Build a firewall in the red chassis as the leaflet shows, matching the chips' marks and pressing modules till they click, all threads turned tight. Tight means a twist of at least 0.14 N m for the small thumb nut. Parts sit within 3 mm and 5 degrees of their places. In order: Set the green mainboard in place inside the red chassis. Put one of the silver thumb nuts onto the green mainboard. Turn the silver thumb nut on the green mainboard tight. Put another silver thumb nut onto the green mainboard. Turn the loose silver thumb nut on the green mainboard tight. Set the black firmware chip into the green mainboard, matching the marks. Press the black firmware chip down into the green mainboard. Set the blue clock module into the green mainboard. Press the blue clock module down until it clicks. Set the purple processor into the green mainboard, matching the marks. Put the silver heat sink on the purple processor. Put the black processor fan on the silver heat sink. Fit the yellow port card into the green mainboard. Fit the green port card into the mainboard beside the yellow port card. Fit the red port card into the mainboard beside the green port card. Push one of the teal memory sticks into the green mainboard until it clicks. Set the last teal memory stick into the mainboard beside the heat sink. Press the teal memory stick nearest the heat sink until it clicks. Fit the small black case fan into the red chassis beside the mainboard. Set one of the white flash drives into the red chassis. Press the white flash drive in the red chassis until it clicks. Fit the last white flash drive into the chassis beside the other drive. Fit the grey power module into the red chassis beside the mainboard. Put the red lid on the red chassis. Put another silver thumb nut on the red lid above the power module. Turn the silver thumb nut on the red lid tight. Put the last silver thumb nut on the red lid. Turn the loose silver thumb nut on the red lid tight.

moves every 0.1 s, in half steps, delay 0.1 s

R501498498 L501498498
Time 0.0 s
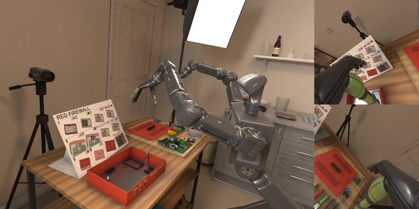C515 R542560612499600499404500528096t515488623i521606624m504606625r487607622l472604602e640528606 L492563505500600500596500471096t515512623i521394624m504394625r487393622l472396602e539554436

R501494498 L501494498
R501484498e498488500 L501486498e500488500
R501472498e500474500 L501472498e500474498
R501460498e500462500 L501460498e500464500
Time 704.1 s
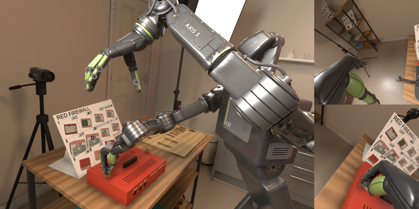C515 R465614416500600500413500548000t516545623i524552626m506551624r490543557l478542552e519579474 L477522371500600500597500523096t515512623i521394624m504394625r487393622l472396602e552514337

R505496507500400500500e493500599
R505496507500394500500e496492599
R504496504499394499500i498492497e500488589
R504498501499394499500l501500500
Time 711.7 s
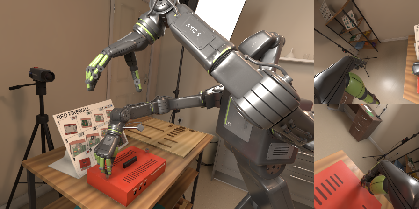C515 R465614417500600500458500409000t515546623i524553626m506550625r490543556l478542551e514566504 L477522372500600500597500523096t515512623i521394624m504394625r487393622l472396602e552514337

R503514503501582499500
R504512501500586497500
R504512501501590499500
R504514501501600499500
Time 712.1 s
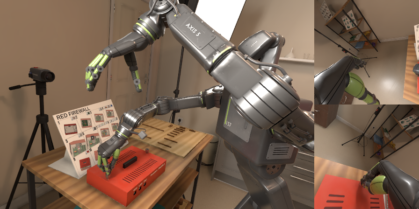C515 R465614417500600499413500451000t515545623i524553626m506550625r490543556l478542551e515568501 L477522372500600500597500523096t515512623i521394624m504394625r487393622l472396602e552514337

R503512500501612499500
R503512500500616500500
R503512500501616501500e504514389
R501512499503618500500e509502378
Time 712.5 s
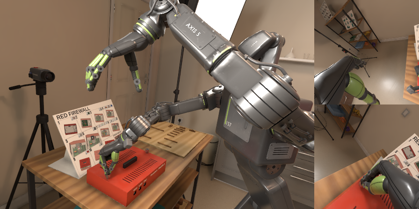C515 R465614416500600499405500530000t515545623i524552626m506550625r490543556l478542551e514572483 L477522372500600500597500523096t515512623i521394624m504394625r487393622l472396602e552514337

R501510499501604499500
R504502501501560499500
R504496501501506501500
R504496501501448501500i498491497
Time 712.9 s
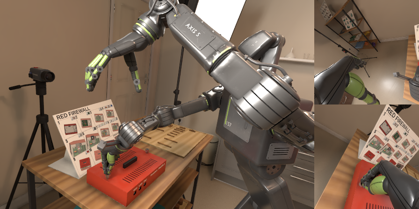C515 R465614416500600500427500568000t515545623i524552626m506550625r490543556l478542551e516571470 L477522371500600500597500523096t515512623i521394624m504394625r487393622l472396602e552514337

R504496504500406500500t501507497m500497498r500500499
R506496508499390499500m500496498
R505496507499388499500t501508497i498492497
R503498503499388499500
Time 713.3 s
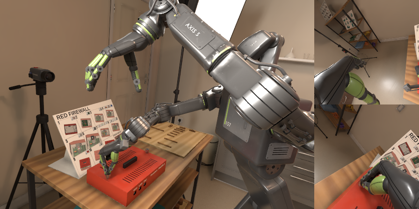C515 R465614417501600500400501498000t516546623i525552626m506550625r490543556l478542551e515572491 L477522372500600500597500523096t515512623i521394624m504394625r487393622l472396602e552514336

R504498501497390500500t500508497
R504498501497396500500e500470559
R503498503499402499500e490442543
R497496506497412500500t500506497i497494497e485440519
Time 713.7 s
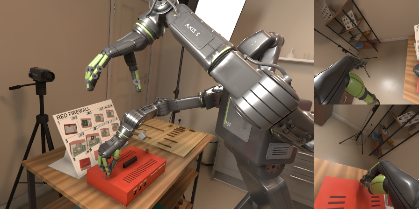C515 R466614417501600501431501428000t516546623i525551626m506550625r490543556l478542551e514564504 L477522372500600500597500523096t515512623i521394624m504394625r487393622l472396602e552514336

R493496505497422500500
R494496503497426500500t500507497
R494496503499422499500t500507497
R494496503500418500500i497490497
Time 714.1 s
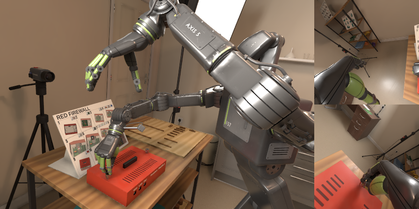C515 R465614417500600500483500401000t516546623i525553626m506550625r490543556l478542551e513562501 L477522371500600500597500523096t515512623i521394624m504394625r487393622l472396602e552514337

R496496502500420500500t500507498
R499496501499432499500
R500496503500444500500
R499496504500450500500t499500500i498494498m500499500
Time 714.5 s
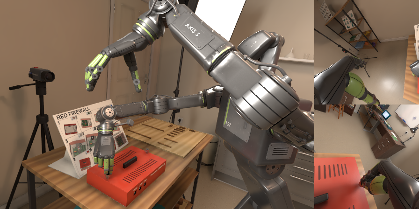C515 R465614417500600499534499406000t516546623i525552626m506550625r490543556l478542551e511562486 L477522371500600500597500523096t515512623i521394624m504394625r487393622l472396602e552514337

R499496504500450500500t500502499i498493498m500498499r500500502l501500502
R500502503500464500500t500507497i497491497m500496498
R502510504503484500500t500508497i497490497r500500501l501500501
R502512507503510500500r500500499l500500499
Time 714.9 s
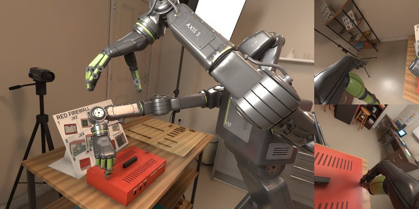C515 R464614417500600499557499418000t516545623i525553626m506550625r490543558l479541552e512558471 L477522371500600500597500523096t515512623i521394624m504394625r487393622l472396602e552514337

R502514507503532500500m500496498
R502514507501544499500e499522578
R503512506501548499500
R503512506501550499500
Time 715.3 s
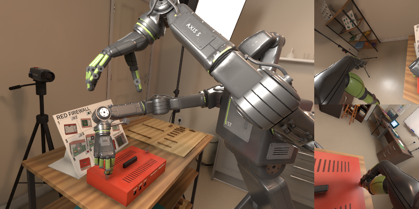C515 R465614417500600499533499406000t516546623i525553626m506550625r490542557l478541551e511561485 L477522372500600500597500523096t515512623i521394624m504394625r487393622l472396602e552514337

R503512506500562500500
R505512507500574500500
R506512505501580499500
R504512504501578499500e506488546
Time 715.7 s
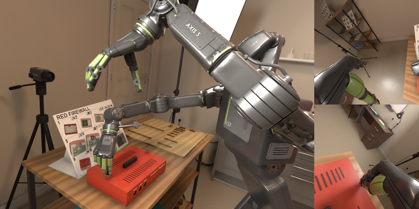C515 R465614417500600500483500401000t516546623i525553626m506550625r490542556l478541551e513562501 L477522372500600500597500523096t515512623i521394624m504394625r487393622l472396602e552514337

R504512504501574499500e501476531
R504512504501572499500e499480516
R506512503501574499500e499492501
R506512503501578499500r500501499e498506487
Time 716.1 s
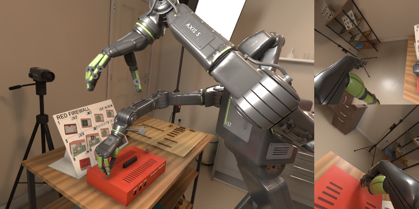C515 R465614417500600500435500424000t516546623i525553626m506550625r490542556l478541551e513558505 L477522372500600500597500523096t515512623i521394624m504394625r487393622l472396602e552514337

R504512501501580499500e498512476
R506512500501592499500e494518451
R506512500501606499500e493520431
R504512498500614500500e495522411
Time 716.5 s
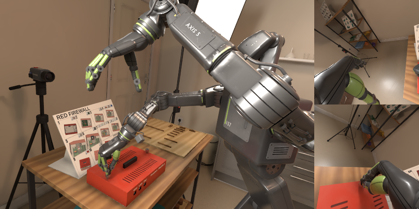C515 R465614417500600499402500480000t516546623i525553626m506550625r490543556l478541551e511560496 L477522372500600500597500523096t515512623i521394624m504394625r487393622l472396602e552514337

R503512497500616500500e500522394
R501512499501618499500e508520385
R501512499501614499500e515516380
R504512498503578500500
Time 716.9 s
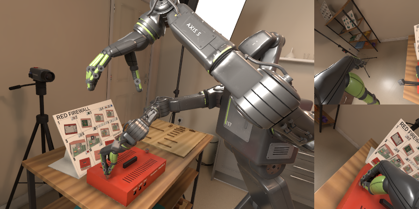C515 R465614416500600499420501560000t516546623i525552626m506549624r490543556l478541551e512563474 L477522372500600500597500523096t515512623i521394624m504394625r487393622l472396602e552514337

R504512498503534500500
hold
hold
R503504500
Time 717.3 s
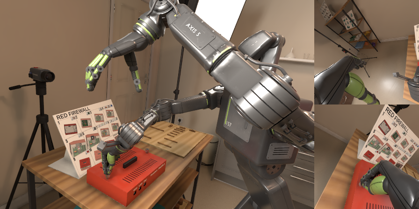C515 R465614416500600500429500571000t516546623i525552626m506550625r490543556l478541551e513563469 L477522372500600500597500523096t515512623i521394624m504394625r487393622l472396602e552514337

R503496500499494499500
R501494501499458499500
R504494501499418501500
R505496507499398501500t500505498i498495498m500497499e489486601
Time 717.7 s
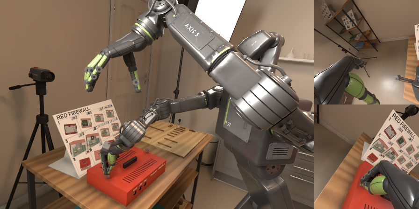C515 R465614416500600500411500545000t516546623i525551626m506549625r490543556l478541551e512563479 L477522371500600500597500523096t515512623i521394624m504394625r487393622l472396602e552514337

R505496507500394500500t500508497i498493497m500496498r500500501e496484602
R502496507500394500500t500505498i498494497m500497498r500499501l501500501e502486592
R502498504499396499500t500507497i497490496m499496497
R502498504499404499500m499496498r500500499l500501500
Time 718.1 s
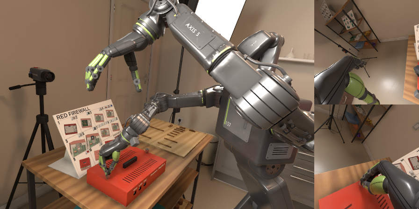C515 R465614417500600501405500468000t517547623i525554626m506550624r490542557l478541552e512560499 L477522372500600500597500523096t515512623i521394624m504394625r487393622l472396602e552514336

R502498504499410499500t499503499i497491497m499498499r500501498l500501499e505478545
R500498506499418499500t499499500i497493498m500499500r500501500l501500500
R499496504497426500500r500499502l501499502
R497496503497428500500t499500500i498493498r500499503
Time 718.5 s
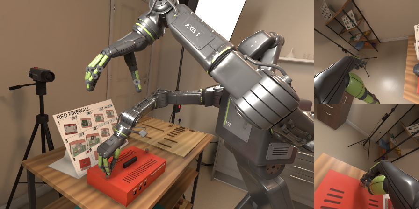C515 R466614417500600500442501419000t516545623i525552626m506550625r490543557l479542552e512556505 L477522372500600500597500523096t515512623i521394624m504394625r487393622l472396602e552514336

R494496503500428500500i499496499m500500499r500499503l500499502
R494498503500428500500i499494498m499500500r500499502l500499502
R496498502499426499500t500501499i498494498
R496498502499422499500
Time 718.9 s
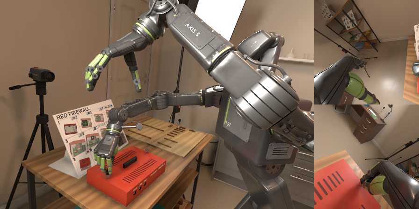C515 R465614417500600500493500400000t516545623i526553627m505550625r490541560l478540554e512560499 L477522372500600500597500523096t515512623i521394624m504394625r487393622l472396602e552514337

R499498501500420500500m501500500
R500500503500426500500i497493498m501500500
R502506504501456499500
R503512503501494499500t499501500
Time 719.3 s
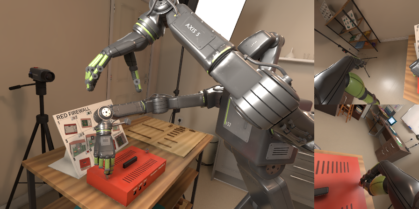C515 R465614417500600499541499409000t516544623i525552626m506550624r490541560l478540554e511560483 L477522371500600500597500523096t515512623i521394624m504394625r487393622l472396602e552514337

R502512504503534500500t499504499i498493497m500499499r500500501
R502512507501566499500t500508498i497491497m500497498r500500499
R502512507500578500500t500509497m500496498r500501498l500501498e509508585
R503512506500578500500e509496570
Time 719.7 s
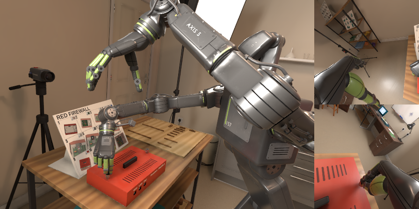C515 R465614417499600500504500400000t516545623i525552626m506550624r490542559l478540554e512561496 L477522372500600500597500523096t515512623i521394624m504394625r487393622l472396602e552514337

R503512503500576497500r500501497e508488553
R503512503500574497500l500501498e506486538
R503512503501572499500e505494524
R503512503501572499500e503502508
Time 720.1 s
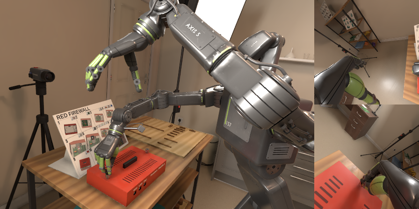C515 R465614417500600500452500412000t516545623i525552626m506549624r490542557l478542551e513558505 L477522372500600500597500523096t515512623i521394624m504394625r487393622l472396602e552514337

R503512503500574500500
R504512501501580499500
R504512501501588499500
R503512500501596499500
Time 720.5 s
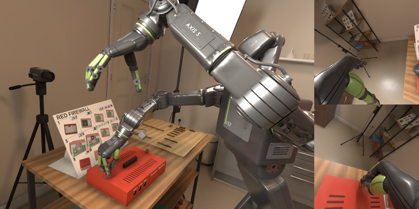C515 R465614417500600499412500453000t516545623i525552626m506549624r490542556l478542551e512560502 L477522372500600500597500523096t515512623i521394624m504394625r487393622l472396602e552514337

R503512500501606499500r499501499e492518422
R501512499501616499500e494516403
R501512499501620501500e501518387
R501512499503620500500e512518378
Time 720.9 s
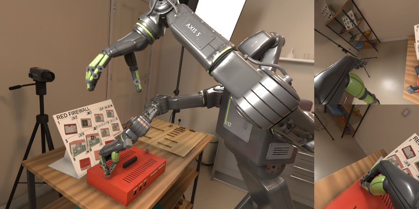C515 R465614416500600499405500532000t516545623i524552626m506549624r490543556l478542551e511562483 L477522372500600500597500523096t515512623i521394624m504394625r487393622l472396602e552514337

R501512499501616499500e520512377
R501510499501606499500
R503504500503568500500
R504496501501524501500
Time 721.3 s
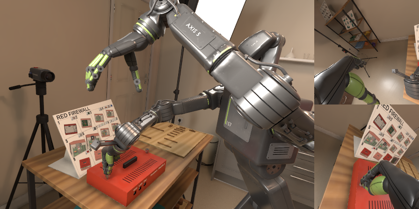C515 R465614416500600499448501585000t515545623i524551626m506549624r490543556l478542551e515563462 L477522371500600500597500523096t515512623i521394624m504394625r487393622l472396602e552514337

R503494503500468500500
R504494504500422500500
R505496507499398501500i498494497
R506496505499388501500
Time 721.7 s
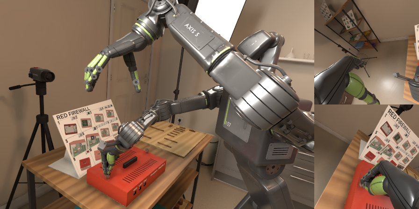C515 R465614416500600500415500552000t516545623i524550626m506549624r490543556l478542551e512564477 L477522371500600500597500523096t515512623i521394624m504394625r487393622l472396602e552514336

R504496504500384500500
R502496504500384500500t501508497e502486605
R500496503497390500500
R499496501497398500500t501507498i499496498m500497499
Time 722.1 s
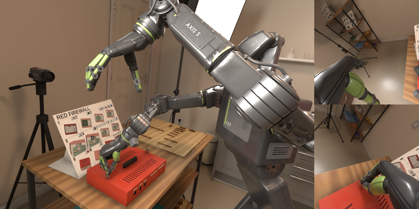C515 R466614417500600501405500470000t515544623i524549625m506549624r490543556l478542551e512562499 L477522372500600500597500523096t515512623i521394624m504394625r487393622l472396602e552514337

R499496501497406500500t500501499i500499499m500501500r500500501
R499496501497416500500t499501500i500500499r500499502l501499502
R499496501499424499500t499500499i500501500m499501500r500498504l501498503
R497496500499428499500t499502499i500500499r500498504l501498503
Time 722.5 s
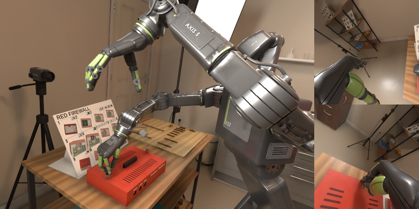C515 R466614418500600501442501418000t515543624i524549625m506550624r490542558l478541553e513560505 L477522372500600500597500523096t515512623i521394624m504394625r487393622l472396602e552514337

R497496500497428500500
R497496500499426501500
R500496500500424500500i500501500
R501498499500422500500
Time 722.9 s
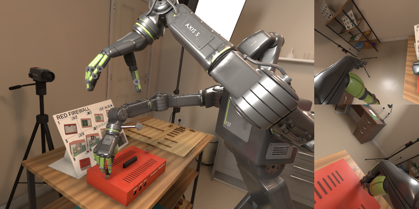C515 R465614418500600500494500400000t515543623i524549625m505550624r490541560l479540554e512562499 L477522372500600500597500523096t515512623i521394624m504394625r487393622l472396602e552514337

R500498497500420500500t499501499
R501498499500426500500
R503496500499456501500
Ri501501500
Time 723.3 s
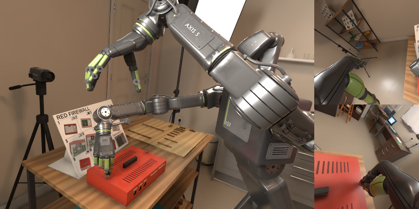C515 R464614417501600499541499409000t515543623i524549625m505550624r490541560l479540554e511561483 L477522371500600500597500523096t515512623i521394624m504394625r487393622l472396602e552514337

R502496504501498501500
hold
hold
R503508500i500502500
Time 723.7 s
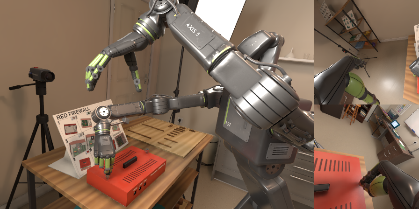C515 R464614417500600500542500409000t515543623i524549625m505550624r490541560l479540554e511560482 L477522372500600500597500523096t515512623i521394624m504394625r487393622l472396602e552514336

R503514500500506500500
R504512501500532500500e503508544
R503512503501562501500
R502512504500576500500i501504501
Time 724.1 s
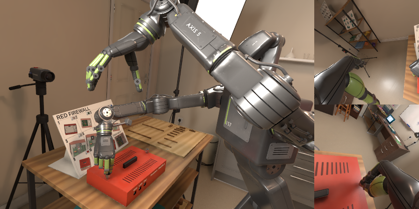C515 R465614417500600500520500402000t514542623i524547625m505549624r490541560l479540554e511561491 L477522372500600500597500523096t515512623i521394624m504394625r487393622l472396602e552514337

R503512503500578500500t499502499
R503512503500576500500t499501499i502504501
R503512503500574500500
R503512503500572500500
